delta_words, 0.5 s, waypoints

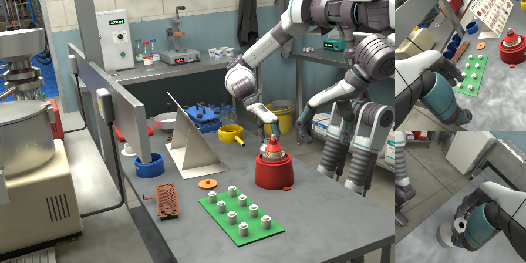R 250 648 1626, 0 100 -1, 62 0 -78, 30, tips 22 30 153, 34 80 155, 9 82 155. L 315 411 1020, -1 100 0, 90 1 -44, 69, tips 21 -13 153, 34 -102 155, 9 -103 155. Base. Camera 716, -3 34 94, 100 9 0

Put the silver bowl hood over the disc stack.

R left 2 up 48 near 20 cw 1 close 16t501515497i499494498m499493498 L right 0 open 1i500500500m500500500 B500500500
